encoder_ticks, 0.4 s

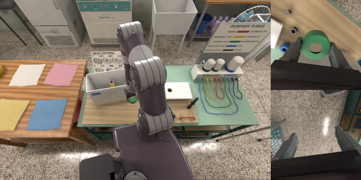R joints 27 -2 16 127 0 39 -27, 293 -307 486, 0 0 -100, 0 100 0, 94. L joints 95 38 34 114 1 -6 2, 35 456 239, 0 1 -100, -99 -14 0, 67. Torso joints 930. Base. Head 76 60. Camera -44 66 1030, 12 49 -86, 97 -24 0
2355,2020,2233,3495,2047,2492,1741,94,3131,2477,2438,3343,2060,1977,2068,67,930,0,0,2048,2911,2728

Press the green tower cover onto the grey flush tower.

2355,2020,2233,3495,2048,2492,1741,94,3219,2448,2288,3319,2044,2183,1995,57,930,0,0,2048,2911,2728
